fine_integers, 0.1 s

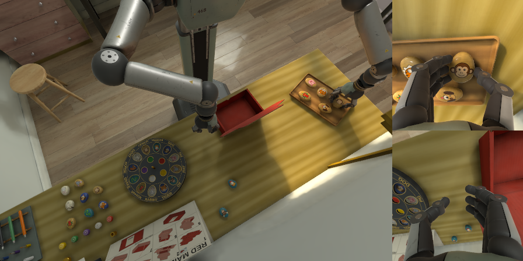R 497 -170 138, 0 0 -100, -1 100 0, 31, tips 0 -25 145, 23 24 147, 0 23 147, -23 24 147. L 553 573 23, -2 0 -100, 94 34 -2, 47, tips 0 41 144, 23 -18 146, 0 -24 146, -23 -18 146. Base. Camera 786 -283 976, -33 8 -94, 33 94 -4
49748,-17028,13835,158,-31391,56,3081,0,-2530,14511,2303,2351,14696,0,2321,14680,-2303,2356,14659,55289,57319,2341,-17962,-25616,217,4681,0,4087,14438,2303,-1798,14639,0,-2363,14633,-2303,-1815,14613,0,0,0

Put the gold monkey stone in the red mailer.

49786,-16953,13844,159,-31386,56,3067,0,-2513,14527,2303,2352,14700,0,2285,14671,-2303,2347,14664,55297,57399,4592,-17942,-25588,299,3200,0,2757,14276,2303,-1144,14425,0,-1617,14430,-2303,-1119,14401,4,-12,3
